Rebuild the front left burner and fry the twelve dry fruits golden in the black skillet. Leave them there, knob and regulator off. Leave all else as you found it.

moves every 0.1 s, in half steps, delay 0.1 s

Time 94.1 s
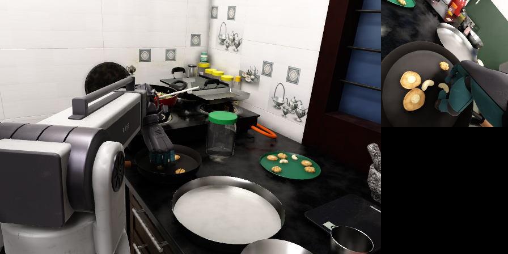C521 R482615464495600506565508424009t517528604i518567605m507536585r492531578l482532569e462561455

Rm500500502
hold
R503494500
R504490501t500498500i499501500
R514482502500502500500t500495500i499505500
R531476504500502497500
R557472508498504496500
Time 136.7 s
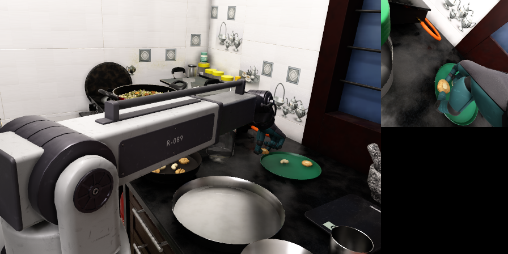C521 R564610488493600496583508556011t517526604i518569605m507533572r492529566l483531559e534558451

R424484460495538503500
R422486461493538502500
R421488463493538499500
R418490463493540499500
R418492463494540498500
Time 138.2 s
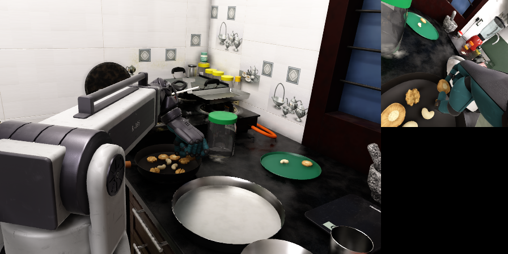C521 R499607458503600497588496452011t517526604i518569606m507533572r492529566l483531559e470556444

R431520466498534493500
R444522472497528495500
R459522480497520497500
R478518489497512500500
R491514495t500502499i500496498
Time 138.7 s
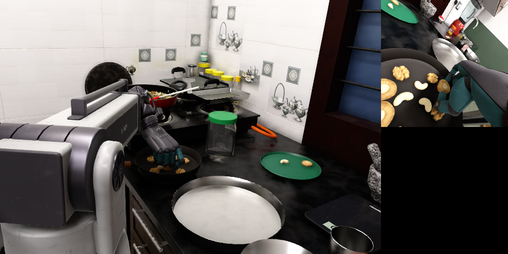C521 R488611452507600495577491437011t517526604i518569606m507533572r492529566l483531559e459562444

R498508499499502502500t500501500i500499500r500500499l501500500
Rt500499500i500501500r500499500l499500500
Rr499500500l500500501
Rt500499500i500501500r500501500l500500501
Rt500499500i500501500r500501500l501500500
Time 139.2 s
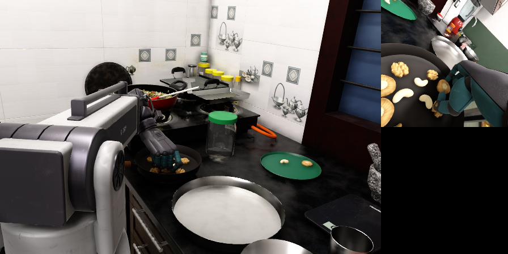C521 R487612452507600494577491436013t517524604i517571606m507533572r492529567l483530559e459563445

Rt499497501i500503500
Rt499497501i499504500m500501505r500500503l500500503
Rm500502508r500500505l500499505
Rt500499500m500502509r500500506l500501508
Rm499502508r499500505l500501505
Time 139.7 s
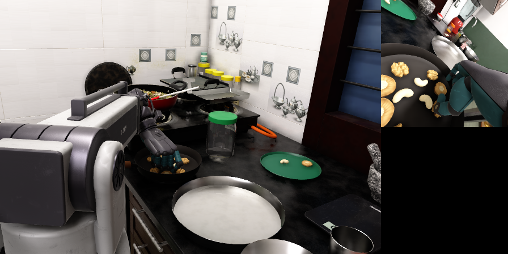C521 R487612452506600494577491436019t517521605i517575606m507534580r492529572l483530564e459563445

Rm499502506r499501503l500501504
Rm500501504r499501502
Rr500501502l500501502
Rr500501502l500501502
Rr500501502l500501502
R501496498l500501502
R503490500t500499500i500501499m500501501l500501502
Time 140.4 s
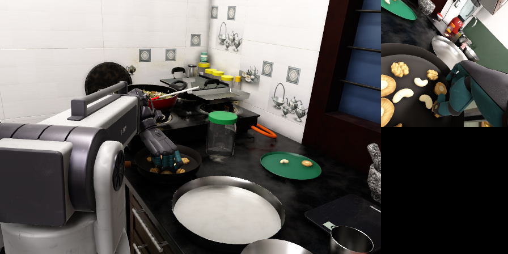C521 R487612452506600494577491436020t517521605i516575606m507536586r491531578l482532569e459562445

R511484502502496501500
R523480507500490503500t500499501
R541478514500484506500
R559480520501476508500
R578484526501468511500
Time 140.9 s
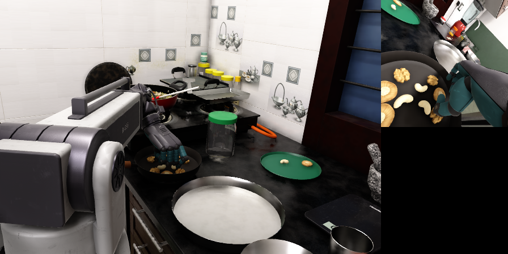C521 R493608454504600495582494443022t517520606i516576605m507537587r491531578l482532570e465558445

R588490530498464511500
R593494531498462511500
R593496531499460510500
R594498529501460511500
R594502529501458511500
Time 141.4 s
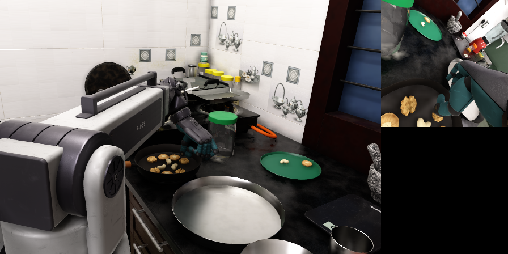C521 R515605462495600493596503473022t517520606i516576605m507537587r491531578l482532570e485554446

R595504528499458510500
R595504528501458508500
R594506529503460508500
R593508528503460508500
R594508526503460505500
